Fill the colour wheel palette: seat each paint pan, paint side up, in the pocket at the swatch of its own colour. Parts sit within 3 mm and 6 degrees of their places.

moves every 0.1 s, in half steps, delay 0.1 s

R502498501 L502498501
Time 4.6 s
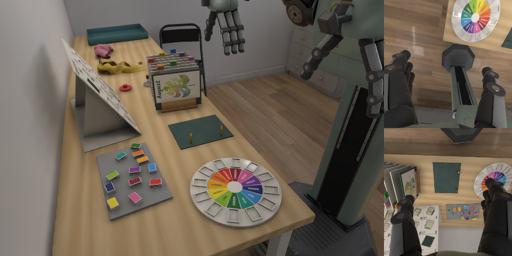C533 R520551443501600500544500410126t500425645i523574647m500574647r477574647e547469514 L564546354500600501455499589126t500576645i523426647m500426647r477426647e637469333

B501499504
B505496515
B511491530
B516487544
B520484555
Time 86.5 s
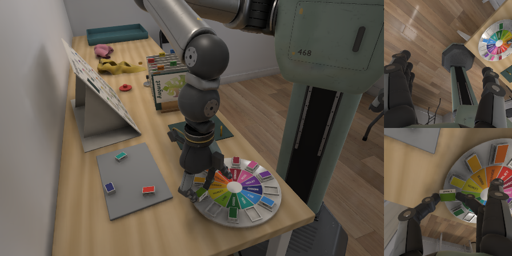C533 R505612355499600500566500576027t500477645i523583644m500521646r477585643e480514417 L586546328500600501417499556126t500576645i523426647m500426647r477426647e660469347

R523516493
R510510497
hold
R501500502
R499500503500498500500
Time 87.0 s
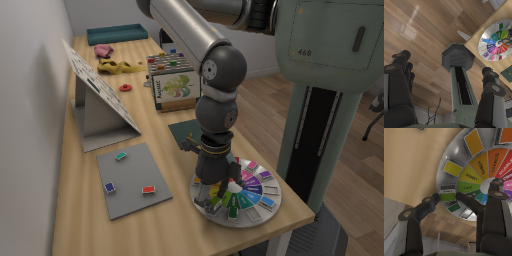C533 R509615353500600500565500576027t500477645i523583644m500521646r477585643e481515415 L586546328500600501417499556126t500576645i523426647m500426647r477426647e660469347

hold
hold
R501498502
hold
hold
R499498503
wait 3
R501502502
R499506503500502500500
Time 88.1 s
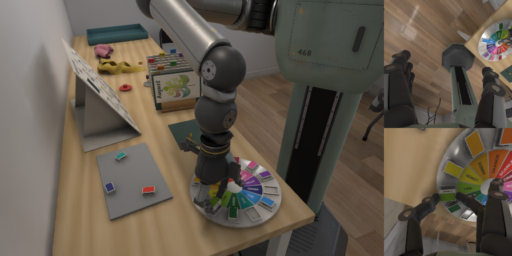C533 R509616353500600500564500577027t500477645i523583644m500521646r477585643e481516415 L586546328500600501417499556126t500576645i523426647m500426647r477426647e660469347

R500510504
R502510504500502500500
R501508502
R500508500
R501508502
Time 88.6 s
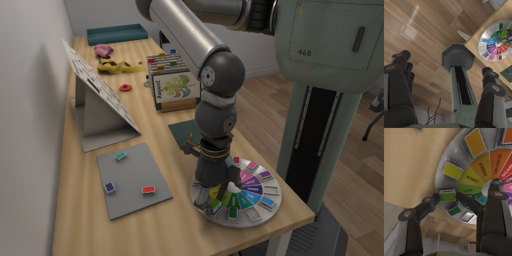C533 R509618353500600500565500576027t500477645i523583644m500521646r477585643e481517414 L586546328500600501417499556126t500576645i523426647m500426647r477426647e660469347

R499508503
hold
R501500502
hold
R501498502
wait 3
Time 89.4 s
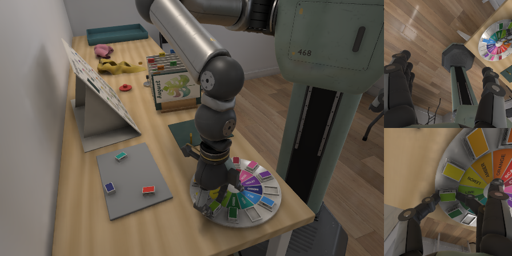C533 R509620353500600500565500576027t500477645i523583644m500521646r477585643e481518414 L586546328500600501417499556126t500576645i523426647m500426647r477426647e660469347

hold
R501500502t500504499i500503498m500494499r500503498
Rt500501500i500501500m500499500r500501500
Rt500499500m500501500
hold
R501498502t500499500m500501500
R501494502t500499500i500499501r500499501
R501486502t500495500i500503498m500504500r500503498
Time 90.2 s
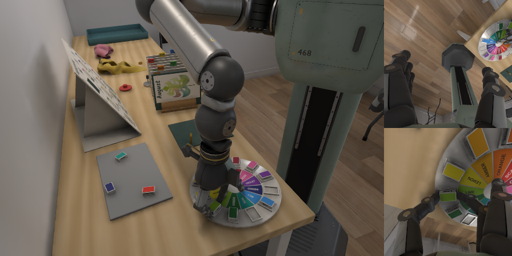C533 R509620353500600500565500576030t500475645i523584643m500523647r477585642e481518414 L586546328500600501417499556126t500576645i523426647m500426647r477426647e660469347

R497478504498502501500t500493500i500510493m500507500r500509494
R490466507498512501500i500514490r500511493
R479458511500522500500i500512492r500508494
R457468517500528500500i500514489r500510492
R434482525500534500500i500509493
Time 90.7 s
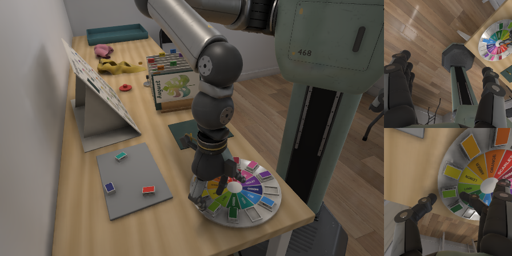C533 R507613354500600500571500570043t500469645i523592638m500530647r477593637e479515417 L586546328500600501417499556126t500576645i523426647m500426647r477426647e660469347

R417492531500536500500e479484542
R407498534500538500500i500503497r500507494e480482544
R406498535500536500500r500504496e476498546
R408500536500536500500i500502498r500503497e475512544
R417510531500538500500i500504496e481518532
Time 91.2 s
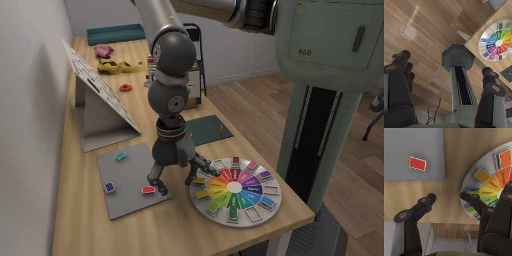C533 R482611363500600500592500540044t500468645i523599632m500530647r477601631e471513432 L586546328500600501417499556126t500576645i523426647m500426647r477426647e660469347

R434522525500536500500i500503497e486520521
R455524518500530500500
R476516510501524502500
R491506505i500503498
hold
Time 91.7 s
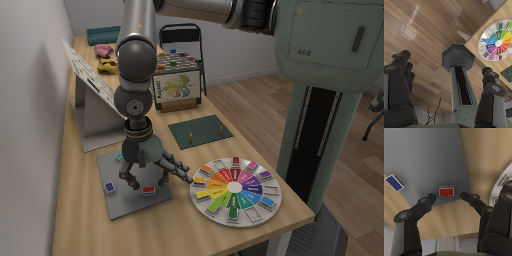C533 R469616368500600500599500514044t500468645i523599632m500530647r477602629e469517436 L586546328500600501417499556126t500576645i523426647m500426647r477426647e660469347

Ri500504496
Ri500502498
R501500502500502500500t500502500m500498500
R501506502t500505500m500495500
R501512502m500495500
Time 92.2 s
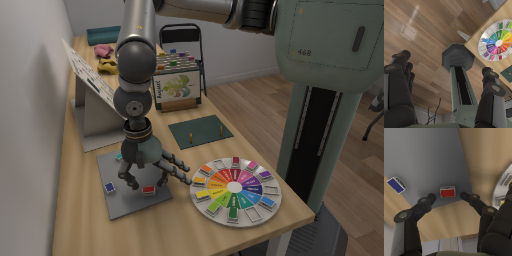C533 R468616368500600500599500512044t500468645i523602629m500530647r477602629e468517436 L586546328500600501417499556126t500576645i523426647m500426647r477426647e660469347

R500516500498500501500t500506500m500495500
R500516500t500506500m500495500
R503510501t500506500m500495500
Rt500506500m500495500
Rt500501499m500498499
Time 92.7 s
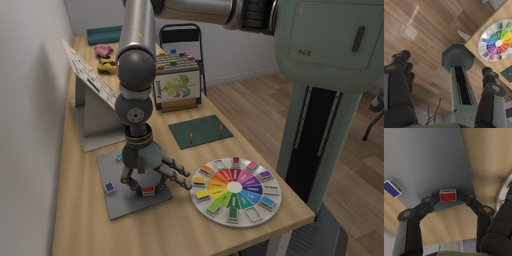C533 R468620368500600500599500512029t500476645i523602629m500523647r477602629e468519436 L586546328500600501417499556126t500576645i523426647m500426647r477426647e660469347

Rt500504499i500498502m500493498r500498502
Rt500507497i500494505m500489496r500494505
R501498502t500507498
R501488502t500507498i500494505r500494505
R502476504500502500500i500494505r500494505
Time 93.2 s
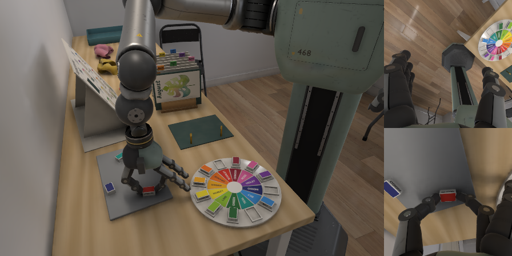C533 R468620368500600500599500512027t500477645i523597633m500521646r477597634e468519436 L586546328500600501417499556126t500576645i523426647m500426647r477426647e660469347

R507464505500512500500i500493505m500490497r500493505
R515458508500522500500i500493505r500493505
R527466513500530500500i500494504r500494504
R540480520500536500500i500494503r500494504
R547490525500538500500e499488512
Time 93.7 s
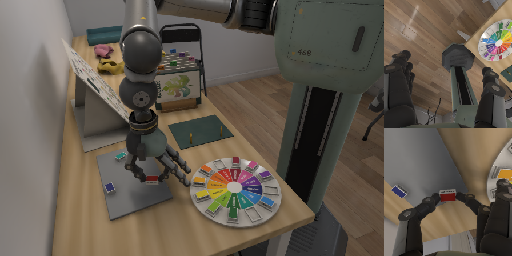C533 R474611370499600500599501490027t500477645i523587641m500521646r477587641e467516440 L586546328500600501417499556126t500576645i523426647m500426647r477426647e660469347

R553496529499538498500i500496502e503478510
R556498530499538498500i500495503r500499500
R557500532502538499500i500494503
R557500532502538499500
R558500529500538500500i500498501r500497501e500492504
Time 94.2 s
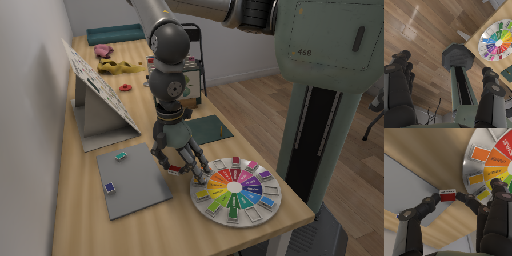C533 R487611377499600500591501459027t500477645i523580644m500521646r477584642e467514443 L586546328500600501417499556126t500576645i523426647m500426647r477426647e660469347

R558500529500538500500i500498501r500496502e504480500
R557498532499538498500e507486496
R558498531499538498500i500499500r500496502
R557498532502540499500
R556498530502538499500
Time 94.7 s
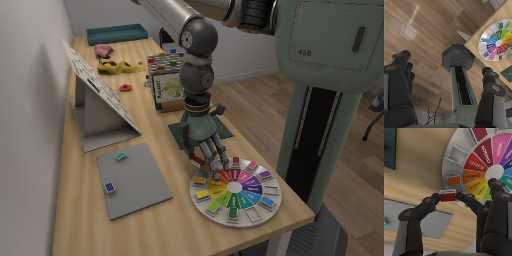C533 R504611386499600500568500427027t500477645i523578645m500521646r477579645e468512443 L586546328500600501417499556126t500576645i523426647m500426647r477426647e660469347

R556502530499538498500
R549510526499538498500
R540516520502538499500
R527518513502532499500
R516514510499524498500e503504492
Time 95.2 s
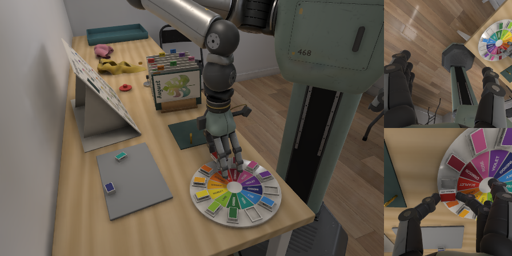C533 R514614392500600501542501409027t500477645i523578645m500521646r477579645e468514440 L586546328500600501417499556126t500576645i523426647m500426647r477426647e660469347

R507510505499514498500e501502497
hold
R501502502500500500500
hold
hold
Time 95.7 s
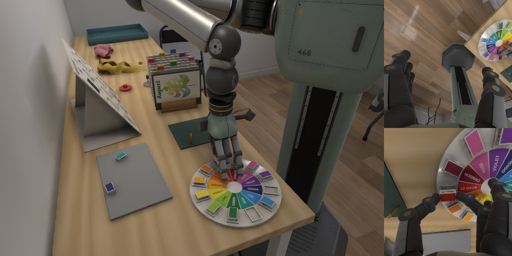C533 R516616392500600500534500406027t500477645i523578645m500521646r477579645e468515439 L586546328500600501417499556126t500576645i523426647m500426647r477426647e660469347

hold
R501500502
R503506501
R504510500
R503510501
R503508501498500501500
R503508501
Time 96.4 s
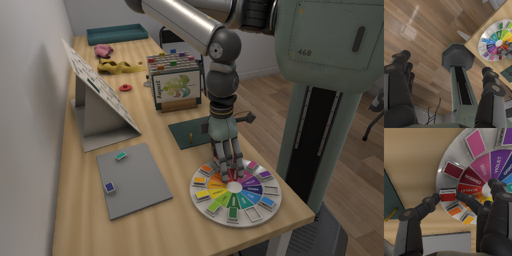C533 R516618392500600500534500406027t500477645i523578645m500521646r477579645e468516438 L586546328500600501417499556126t500576645i523426647m500426647r477426647e660469347

R501508502
R501506502
R501502502
hold
hold
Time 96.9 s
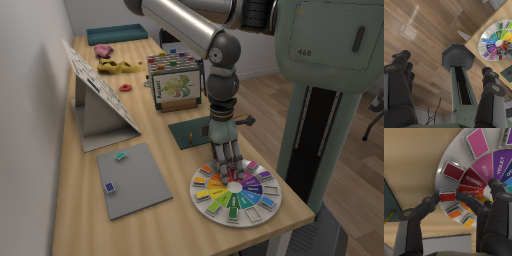C533 R516620392500600500534500406027t500477645i523578645m500521646r477579645e468517437 L586546328500600501417499556126t500576645i523426647m500426647r477426647e660469347

R501502502t500504499m500495499
Rt500499500m500499500
Rm500501500
Rm500501500
R501498502t500499500m500501500
R501496502m500501500
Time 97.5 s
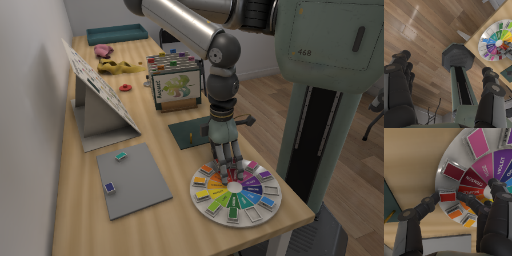C533 R516620392500600500534500406030t500476645i523578645m500523646r477579645e468517437 L586546328500600501417499556126t500576645i523426647m500426647r477426647e660469347

R501488502t500494500i500502499m500505500r500502499
R499478503t500493500i500512493m500507500r500512493
R492464502500510500500i500517491r500514492
R478458505500520500500i500516490r500514492
R454468508500528500500i500513491r500512491
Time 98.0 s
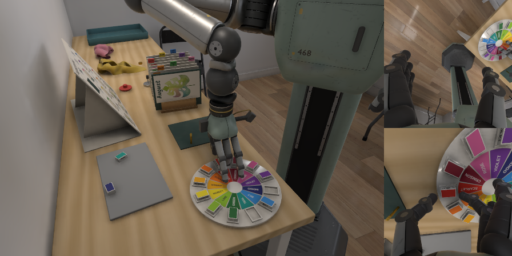C533 R515615392500600500531500405041t500470645i523588640m500529646r477587640e468515439 L586546328500600501417499556126t500576645i523426647m500426647r477426647e660469347

R433482510500532500500i500505496r500510492
R415494514500534500500i500507494r500504496e488502560
R406498514500534500500i500504496r500504497e486506565
R402498514501534502500i500503497
R400498515501534502500i500503497
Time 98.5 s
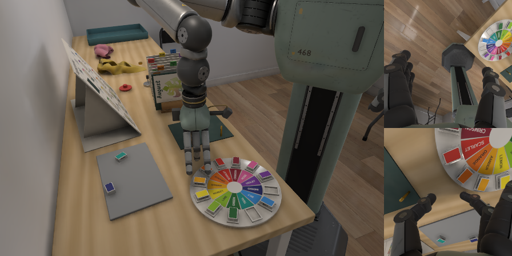C533 R497611395500600500503500400044t500468645i523600631m500530646r477597634e464515455 L586546328500600501417499556126t500576645i523426647m500426647r477426647e660469347

R399498513501534502500i500503498r500504496
R402498514500534500500r500504496
R404498515498534501500i500503497
R402498514499534503500i500502498e499504521
R404498513501534502500i500501499e500500509
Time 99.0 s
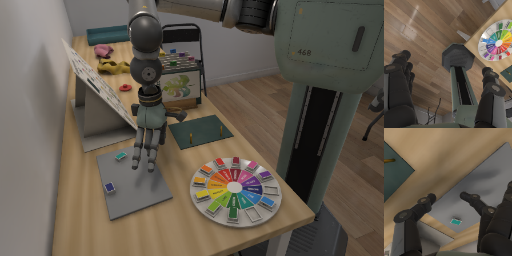C533 R467611399501600500467500405044t500468645i523602630m500530646r477599632e463519469 L586546328500600501417499556126t500576645i523426647m500426647r477426647e660469347

R405498513501534502500e499504503
R419510512501534502500e498508496
R433520510499532503500e498510492
R456522507499528503500
R478516505500522500500
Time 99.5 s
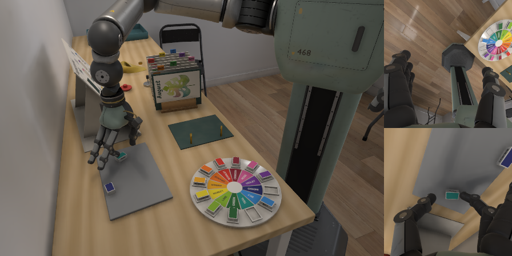C533 R445614402500600500442501419044t500468645i523603629m500530646r477599632e462521469 L586546328500600501417499556126t500576645i523426647m500426647r477426647e660469347

R492506502500512500500
hold
hold
hold
hold
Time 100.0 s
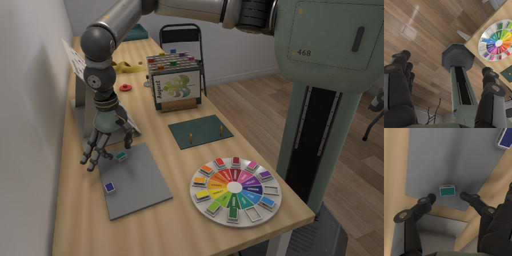C533 R442616403501600501434501425044t500468645i523603629m500530646r477599632e462522469 L586546328500600501417499556126t500576645i523426647m500426647r477426647e660469347

R502498499
R504498498
hold
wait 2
R504504500t500504500m500497500
R507510501498498501500t500505500m500495500
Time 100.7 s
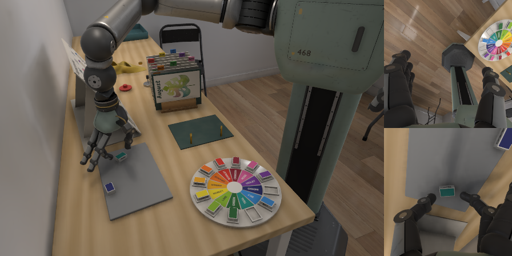C533 R442617402500600501434501425044t500469645i523603629m500530646r477599632e462522468 L586546328500600501417500556126t500576645i523426647m500426647r477426647e660469347

R507514501t500505500
R503514501t500505500m500495500
R503508501t500505500m500495500
R503502501t500505500
Rt500505500m500495500
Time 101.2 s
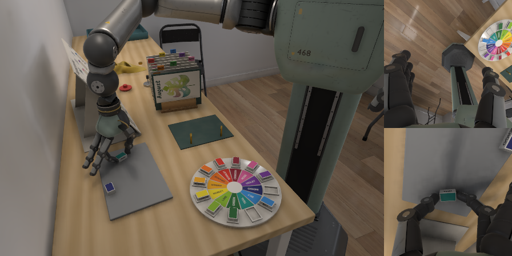C533 R443620402500600500434500424030t500475645i523603629m500523646r477599632e462524469 L586546328500600501417500556126t500576645i523426647m500426647r477426647e660469347

Rt500501500m500499500
Rt500504498i500498502m500494498r500502498
R502496499t500506498i500494505m500490497r500499501
R502488499r500495504
R504476500t500507498i500494505m500490497r500494504
R512462496501492502500i500494505r500494504
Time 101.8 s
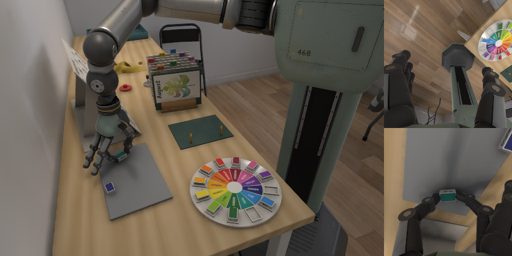C533 R443618402500600500434500424027t500477645i523598633m500521646r477595635e462523469 L586546328500600501417500556126t500576645i523426647m500426647r477426647e660469347

R524456490501484502500i500493505r500494504
R545466475500478500500i500493505r500493504
R566480462500474500500e503480467
R582492454500472500500i500494504r500494503e504482455
R593496448500472500500r500494503e506486445
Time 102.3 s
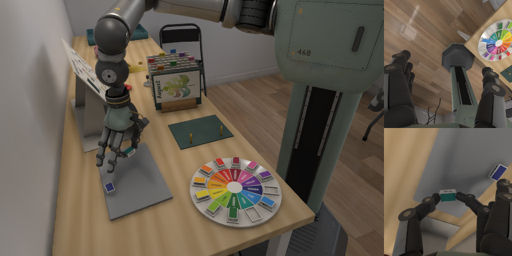C533 R456611394500600500452500413027t500477645i523588640m500521646r477585642e463518464 L586546328500600501417500556126t500576645i523426647m500426647r477426647e660469347

R596498446502474499500i500497502r500494503e507490438
R596498446500474500500e510490432
R596500446500472500500r500496502e514488430
R596498446499472498500e522480424
R593498445499472498500i500501499e529472420
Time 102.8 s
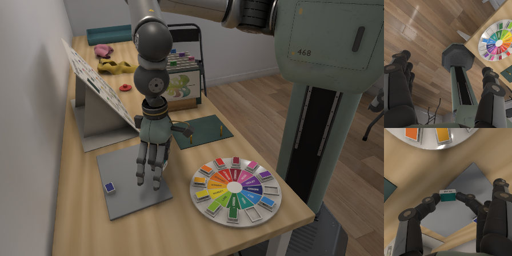C533 R481611379500600500476500403027t500477645i523586642m500521646r477578645e466514446 L586546328500600501417500556126t500576645i523426647m500426647r477426647e660469347

R593498445500474500500e530478422
R594498447500474500500e533490420
R596498446499472498500i500498501e538494420
R594498447499472498500e541496423
R594498447500472500500i500497502e548500419
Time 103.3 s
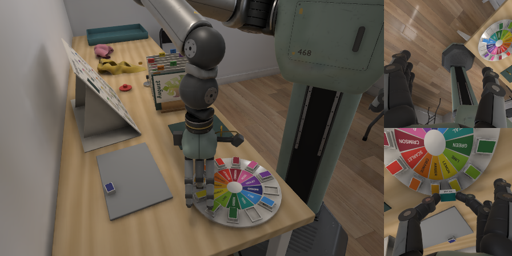C533 R504611365500600500498500400027t500477645i523585642m500521646r477578645e474511429 L586546328500600501417499556126t500576645i523426647m500426647r477426647e660469347

R594500447500474500500e556498420
R593500448497474499500
R580508455497472499500
R565518464500472500500i500501499
R543520478500478500500
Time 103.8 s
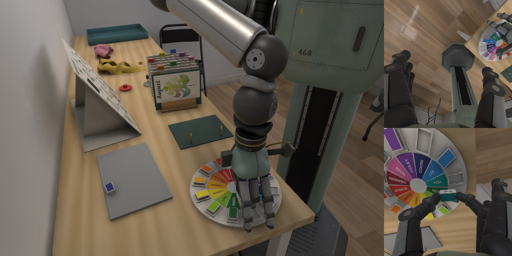C533 R529613351500600500527500404027t500477645i523583643m500521646r477578645e490511406 L586546328500600501417499556126t500576645i523426647m500426647r477426647e660469347

R525516487499484498500
R509510495499490498500i500498501
R501506502
R499500503498500501500
hold
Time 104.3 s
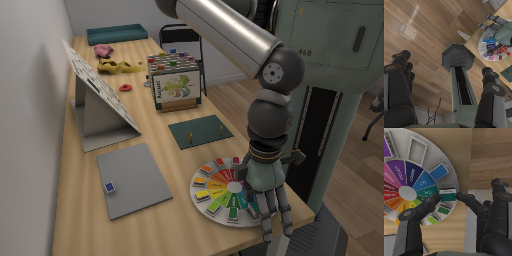C533 R532616349500600500534500406027t500477645i523582644m500521646r477578645e493513403 L586546328500600501417499556126t500576645i523426647m500426647r477426647e660469347

hold
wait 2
R499500503
R497500504
hold
hold
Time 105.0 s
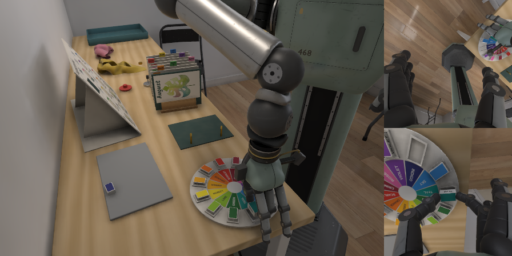C533 R532616349500600500534500406027t500477645i523582644m500521646r477578645e493513403 L586546328500600501417499556126t500576645i523426647m500426647r477426647e660469347

hold
R499500503
R497506504
R497508504
R499508503
R501508502
R501510502
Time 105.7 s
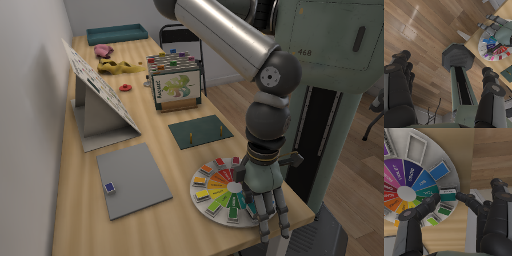C533 R531618349500600500534500406027t500477645i523582644m500521646r477578645e492514403 L586546328500600501417499556126t500576645i523426647m500426647r477426647e660469347

R501508502
hold
R499500503
hold
hold
Rt500504499m500494498
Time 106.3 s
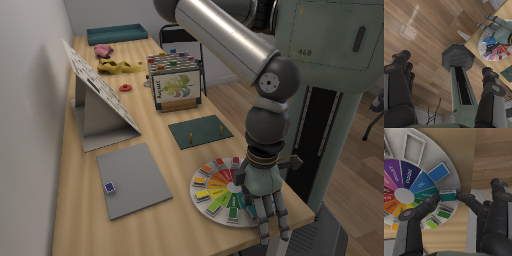C533 R532620349500600500534500406027t500477645i523582644m500521646r477578645e492515403 L586546328500600501417499556126t500576645i523426647m500426647r477426647e660469347

R501500502t500501500m500499500
Rt500499500m500501500
hold
R499496503t500499500m500501500
R499494503t500499500m500501500e507494496
R499486503t500495500m500504500
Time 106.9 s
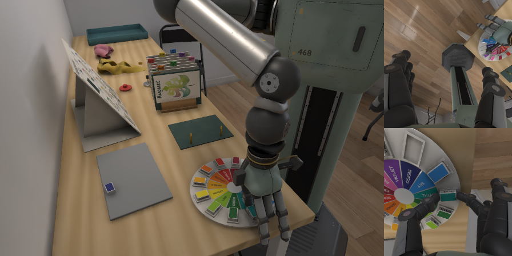C533 R532620349500600500534500406030t500476645i523582644m500523647r477578645e492515402 L586546328500600501417499556126t500576645i523426647m500426647r477426647e660469347

R499478503t500493500i500509494m500506500r500511494
R489466505i500513492r500514492
R475460508500496500500i500513491r500514492
R453468513500494500500i500512491r500513491
R429482519500494500500i500509493m500501500r500511492
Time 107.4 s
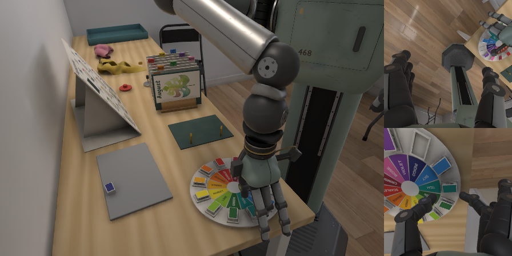C533 R529613349500600500535500406042t500469645i523593637m500529647r477590639e491511405 L586546328500600501417499556126t500576645i523426647m500426647r477426647e660469347

R411494523500496500500r500509493e463490546
R399498527500496500500i500503497
R395498527500494500500i500501499
R395498527500494500500
R395498527501494502500r500501499e473498543
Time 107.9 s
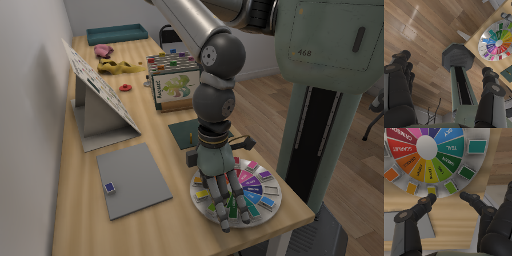C533 R505611355500600500540500408044t500469645i523601630m500530647r477602630e481509419 L586546328500600501417499556126t500576645i523426647m500426647r477426647e660469347

R396498526501494502500e479496538
R396498524501494502500e480500535
R396498526500494500500
R396498526498494501500e478520532
R396498526499494503500e481522525
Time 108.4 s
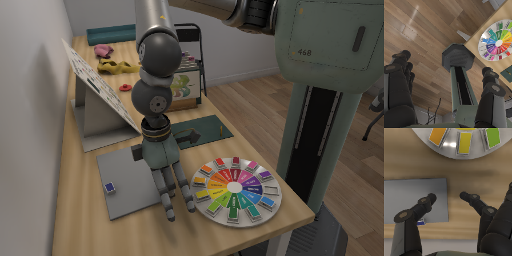C533 R477611362501600500545500411044t500469645i523602629m500530647r477602629e474509430 L586546328500600501417499556126t500576645i523426647m500426647r477426647e660469347

R398498525501496502500e489514514
R401500526501496502500
R413510522501494502500e492526502
R432520517500494500500e492534497
R453522513500496500500
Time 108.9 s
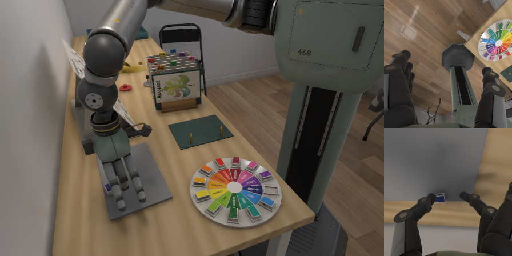C533 R448613369500600500550500414044t500469645i523602629m500530647r477602629e469516435 L586546328500600501417499556126t500576645i523426647m500426647r477426647e660469347

R474516507499496503500
R490508503
hold
R503496501500500500500
hold
